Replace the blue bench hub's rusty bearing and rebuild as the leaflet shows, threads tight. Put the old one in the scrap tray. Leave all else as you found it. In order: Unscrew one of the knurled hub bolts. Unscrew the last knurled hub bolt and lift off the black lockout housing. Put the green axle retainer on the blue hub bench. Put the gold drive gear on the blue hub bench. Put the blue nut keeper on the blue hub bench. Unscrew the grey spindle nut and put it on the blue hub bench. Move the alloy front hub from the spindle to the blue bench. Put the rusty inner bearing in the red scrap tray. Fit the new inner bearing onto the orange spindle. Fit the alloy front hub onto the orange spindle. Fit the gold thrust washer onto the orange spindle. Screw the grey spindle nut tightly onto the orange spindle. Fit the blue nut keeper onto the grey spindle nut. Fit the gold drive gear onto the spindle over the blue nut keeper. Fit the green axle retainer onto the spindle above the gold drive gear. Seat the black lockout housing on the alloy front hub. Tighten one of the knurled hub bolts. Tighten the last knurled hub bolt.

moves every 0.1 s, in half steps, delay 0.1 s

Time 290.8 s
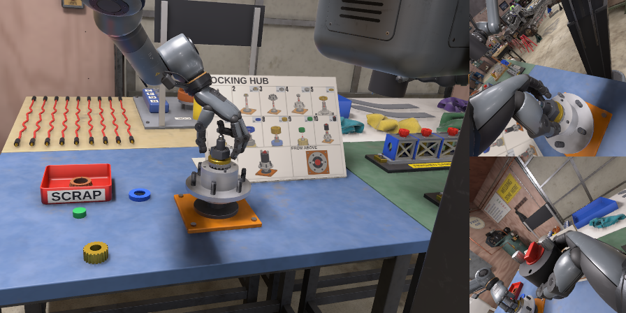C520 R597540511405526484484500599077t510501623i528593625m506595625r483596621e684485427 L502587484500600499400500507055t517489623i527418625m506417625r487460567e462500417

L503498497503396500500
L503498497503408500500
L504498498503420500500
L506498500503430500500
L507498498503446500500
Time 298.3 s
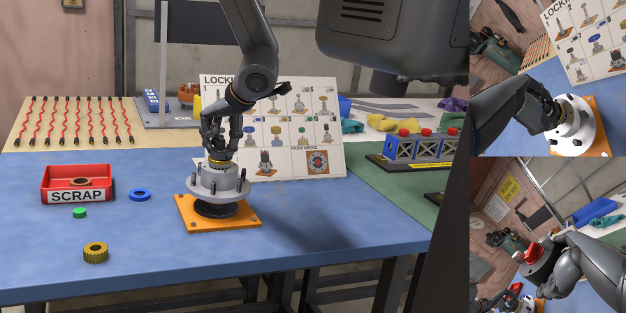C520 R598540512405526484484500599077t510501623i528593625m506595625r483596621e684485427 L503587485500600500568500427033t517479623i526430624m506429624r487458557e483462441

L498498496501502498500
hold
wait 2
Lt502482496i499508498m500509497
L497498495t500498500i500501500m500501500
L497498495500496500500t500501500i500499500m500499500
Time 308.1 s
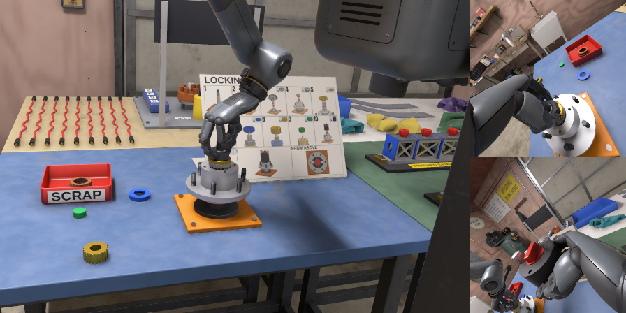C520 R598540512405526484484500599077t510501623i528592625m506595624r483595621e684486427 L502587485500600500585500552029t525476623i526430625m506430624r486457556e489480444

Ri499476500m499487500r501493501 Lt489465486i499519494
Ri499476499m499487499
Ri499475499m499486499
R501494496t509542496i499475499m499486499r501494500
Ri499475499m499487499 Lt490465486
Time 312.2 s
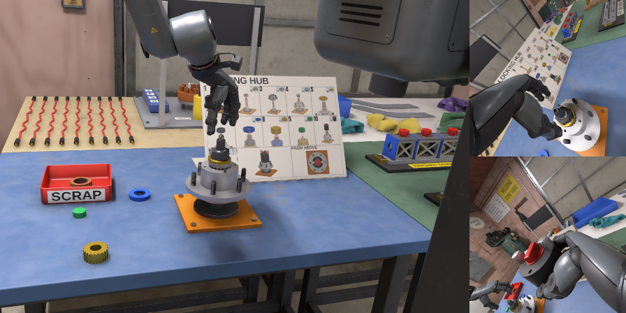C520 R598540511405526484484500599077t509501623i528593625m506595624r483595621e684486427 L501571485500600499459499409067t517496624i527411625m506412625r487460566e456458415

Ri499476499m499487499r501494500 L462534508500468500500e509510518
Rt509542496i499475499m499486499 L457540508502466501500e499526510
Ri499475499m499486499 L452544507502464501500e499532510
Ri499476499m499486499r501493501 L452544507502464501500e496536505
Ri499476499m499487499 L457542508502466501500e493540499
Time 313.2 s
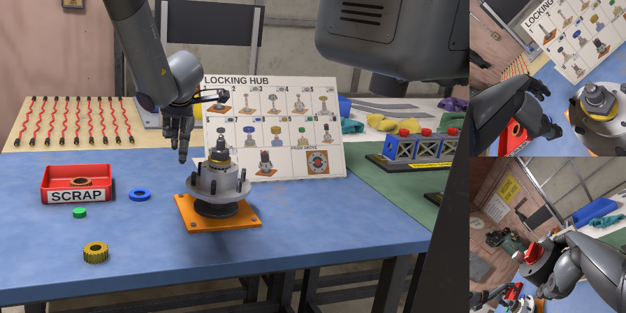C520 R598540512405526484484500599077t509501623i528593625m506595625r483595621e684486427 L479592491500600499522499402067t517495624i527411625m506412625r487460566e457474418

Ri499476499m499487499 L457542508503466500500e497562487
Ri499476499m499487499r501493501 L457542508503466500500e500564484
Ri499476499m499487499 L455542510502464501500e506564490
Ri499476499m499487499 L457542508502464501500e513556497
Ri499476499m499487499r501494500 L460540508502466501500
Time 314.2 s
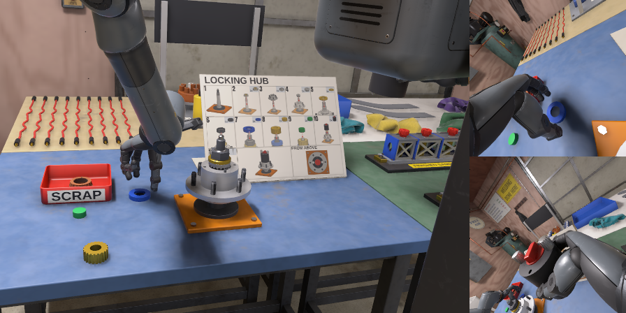C520 R598540511405526484484500599077t509501623i528593625m506595625r483595621e684486427 L458614496500600499574499432067t517495624i527411625m506412625r487460566e462501417

Ri499476499m499487499 L496502499
Ri499476499m499487499r501494500
Ri499476499m499487499
Ri499476499m499487499
Ri499476499m499487499r501493501
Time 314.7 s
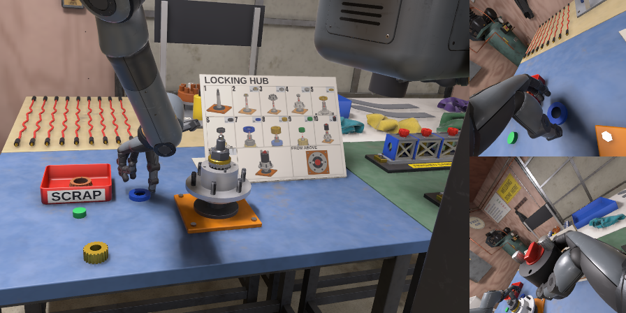C520 R598540511405526484484500599077t509501623i528593625m506595625r483595621e684486427 L456615496500600500576500435067t517495624i527411625m506412625r487460566e462502418

Ri499476499m499487499
Ri499476499m499487499 L500498497
Ri499476499m499487499r501494500
Ri499476499m499487499 L500500497
Ri499476499m499487499 L500500497
Ri499476499m499487499
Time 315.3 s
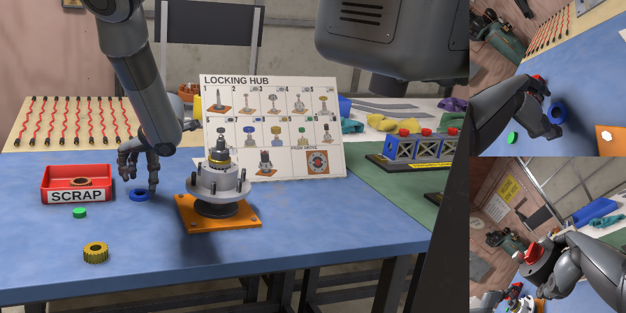C520 R598540511405526484484500599077t509501623i528593625m506595625r483595621e684486427 L456615496500600500576500435067t517495624i527411625m506412625r487460566e462502417

Ri499476499m499487499r501493501
Ri499476499m499487499 L500506497
Ri499476499m499487499 L498514499
Ri499476499m499487499r501494500 L500524500
Ri499476499m499487499 L498530499
Ri499476499m499487499 L501528498e518520507
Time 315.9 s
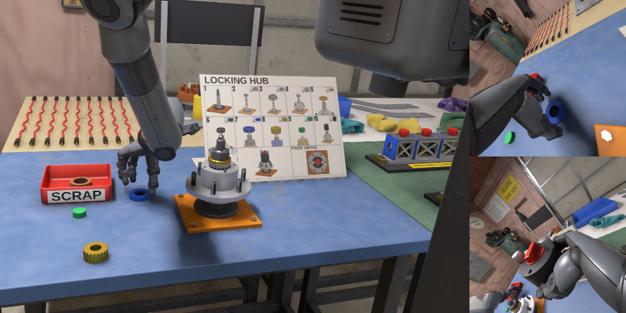C520 R598540511405526484484500599077t509501623i528593625m506595625r483595621e684486427 L456618496500600500576500435067t517495624i527411625m506412625r487460566e464505418

Ri499476499m499487499r501493501 L498516499
Ri499476499m499487499 L500506497
Ri499476499m499487499
Ri499476499m499487499r501494500 L500500497
Ri499476499m499487499
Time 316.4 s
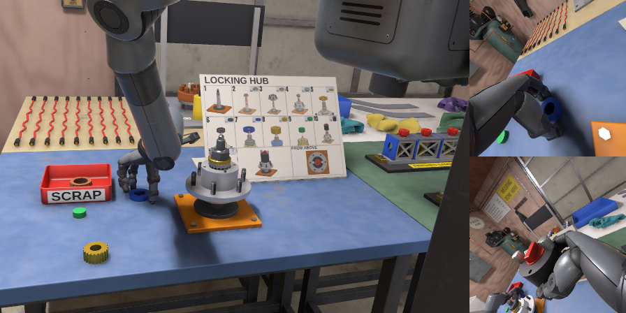C520 R598540511405526484484500599077t509501623i528593625m506595625r483595621e684486427 L456622496500600500576500435067t517495624i527411625m506412625r487460566e467508418

Ri499476499m499487499
Ri499476499m499487499 L499500502
Ri499476499m499487499r501493501 L496500505
Ri499476499m499487499
Ri499476499m499487499 L498500499
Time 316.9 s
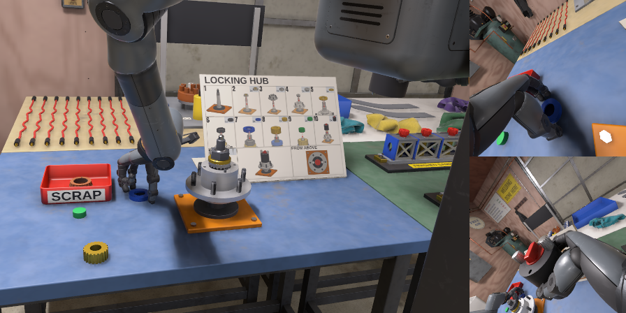C520 R598540511405526484484500599077t509501623i528593625m506595625r483595621e684486427 L456622497500600500576500435067t517495624i527411625m506412625r487460566e467509419

Ri499476499m499487499r501494501
Ri499476499m499487499
Rt510542495i499476499m499487499 Lt500499500i500501500m500502500
Ri499476499m499487499 Lt500496500i500504500m500505500
Ri499476499m499487499r501495500
Ri499476499m499487499 Lt499496500i500504500m500505500
Ri499475499m499487499 Lt500496500i500504500m500505500
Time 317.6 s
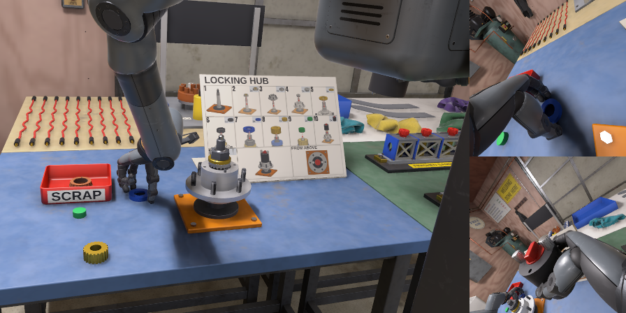C520 R598540511405526484484500599077t511501623i528593625m506595625r483595621e684486427 L456622497500600500576500435062t517493624i527414625m506415625r487460566e467509419

Rt508542495i499475499m499486499r501494500 Li500504500m500505500
Ri499475499m499486499 Lt500496500i500505500m500505500
Ri499475499m499486499 Lt500496500i500505500m500505500
Ri499475499m499486499 Lt500496500i500505500m500505500
Ri499475499m499486499r501493501 Lt500496500i500505500m500505500
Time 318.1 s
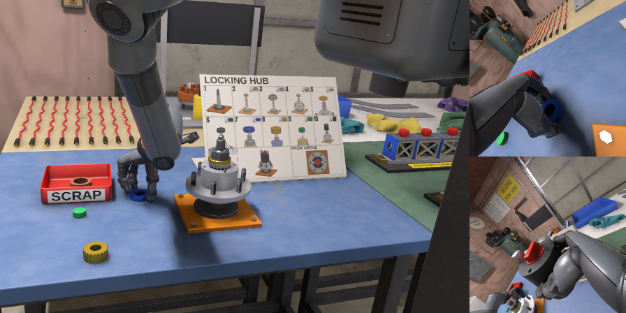C520 R598540511405526484484500599077t511501623i528593625m506595625r483595621e684486427 L456622497500600500576500435052t517490624i527420625m506422625r487460566e467509419

Rt507542495i499475499m499486499 Lt500496500i499505500m500505500
Ri499475499m499486499 Lt500501500i499506500m500500499
Ri499475499m499486499r501494500 Lt500499500i500501500m500501500
Rt508542496i499476500m499486500 Lt500494499i500502499m500502499r500500499
Ri499476500m499486500 Lt501489499i500503499m500505499r500500497
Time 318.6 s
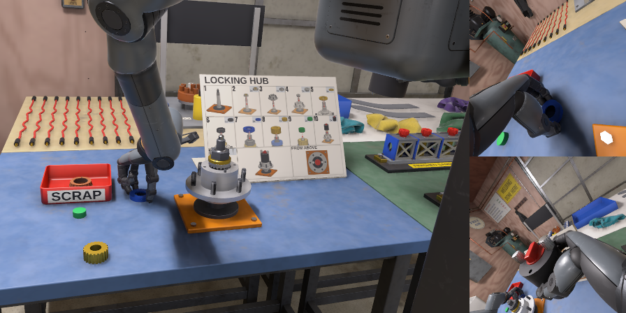C520 R598540511405526484484500599076t509501623i528593625m506595625r483596621e684486427 L456622497500600500576500435047t517489624i526425625m506425624r487460566e467509419

Ri499476499m499486499 Lt501487499i500505499m500505499
Ri499475499m499486499 Lt501489499m500505499r500500497
Ri499475499m499486499 Lt500488499i500506499m500506499r500500497
Ri499476499m499486499r501493501 Lm500507499
Ri499476499m499487499 Lr500500497
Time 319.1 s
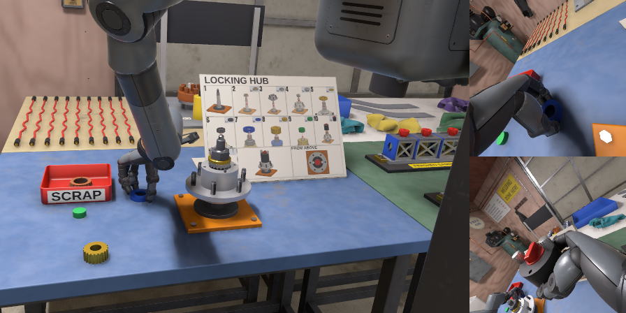C520 R598540511405526484484500599077t509501623i528593625m506595625r483596621e684486427 L456622497500600500576500435045t517487624i526425625m506426624r487459563e467509419

Rt509542496i499476499m499487499
Ri499476499m499487499 Lt501488499r500500497
Ri499476499m499487499r501494500 L498494499
Ri499476499m499487499 L500484497
Ri499476499m499487499 L498466499r500499498
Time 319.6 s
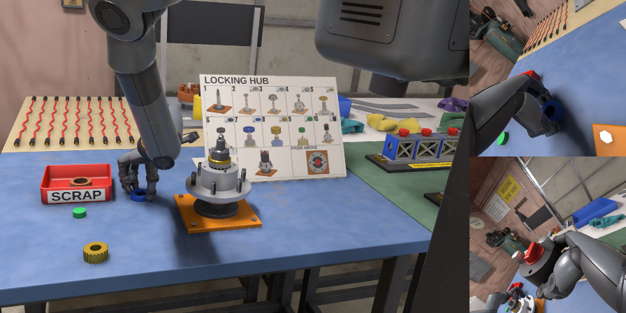C520 R598540511405526484484500599077t509501623i528593625m506595625r483595621e684486427 L456622497500600500576500435045t517487624i526426624m506426625r487459558e467508419

Ri499476499m499487499 L498448499
Ri499476499m499487499r501493501 L500432500e470444496
Ri499476499m499487499 L501426498r500498499e470436496
Ri499476499m499487499 L503424497e473438495
Ri499476499m499487499r501494500 L507424495e475440489
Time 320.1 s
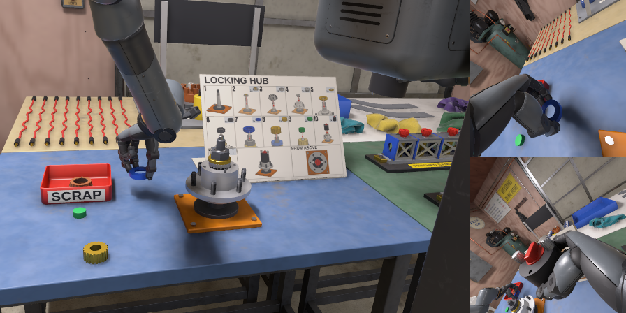C520 R598540511405526484484500599077t509501623i528593625m506595625r483595621e684486427 L456606497500600500576500435045t517487624i526426624m506426625r486458556e460496417

Ri499476499m499487499 L512426495e479442488
Ri499476499m499487499 L521430491e483446489
Ri499476500m499487500 L532432490e488452493
Ri499476500m499487500r501493501 L542434488e491454492
Ri499476499m499487499 L559442482e495458496
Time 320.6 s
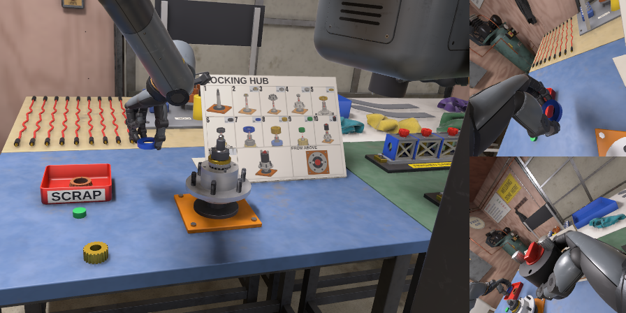C520 R598540511405526484484500599077t509501623i528593625m506595625r483595621e684486427 L462586495500600500576500435045t517487624i526426624m506426625r486457556e454481414

Ri499476499m499486499 L578446479e499468504
Ri499476499m499486499r501494500 L590454474e505474509
Ri499476499m499487499 L598462473e510482519
Ri499476499m499487499 L600474471e513492524
Ri499476499m499487499r501493501 L594476475e517498527
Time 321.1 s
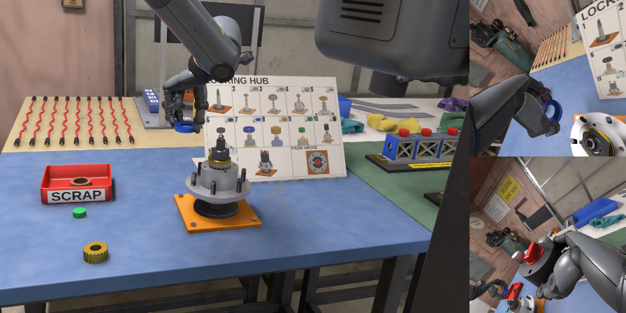C520 R598540511405526484484500599077t509501623i528592625m506595625r483595621e684485427 L485573489500600500576500435045t517487624i526426624m506426625r486457556e455473416

Ri499476499m499487499 L583480479e518500528
Ri499476499m499487499 L566488480e518504525
Ri499476499m499487499r501494500 L543500486e512508520
Ri499476499m499487499 L519512493e510510513
Ri499476499m499487499 L507514495
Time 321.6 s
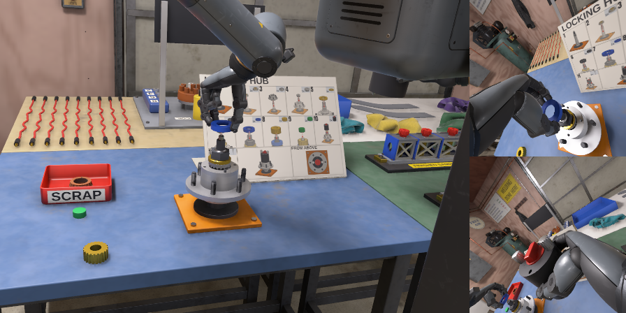C520 R598540511405526484484500599077t509501623i528592625m506595625r483595621e684486427 L503571485500600500576500435045t517487624i526426624m506426625r486457556e460474422

Ri499476499m499487499
Ri499476499m499487499r501493501
Ri499476499m499487499
Ri499476499m499487499
Ri499476499m499487499r501494500 L497502500
Ri499476499m499487499 L495506503
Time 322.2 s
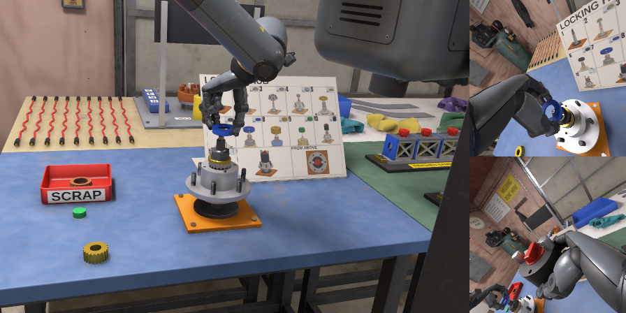C520 R598540511405526484484500599077t509501623i528592625m506595625r483595621e684486427 L503572485500600500576500435045t517487624i526426624m506426625r486457556e460475423

Rt509542496i499476499m499487499 L493518502
Ri499476499m499487499 L496532499
Ri499476499m499487499r501493501 L498538499
Ri499476499m499487499 L500538497
Ri499476499m499487499 L500530497
